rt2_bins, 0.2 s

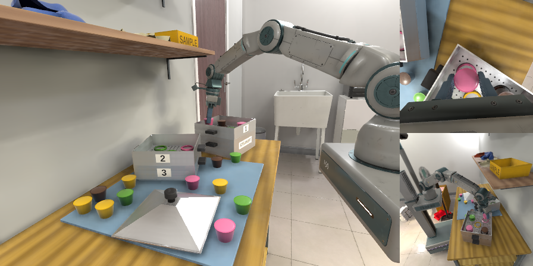R 559 -501 156, 17 4 -99, 18 -98 -1, 47. Camera 402 543 382, 18 -95 -27, -98 -18 -4

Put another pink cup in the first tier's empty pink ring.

0 128 128 110 128 128 128 150
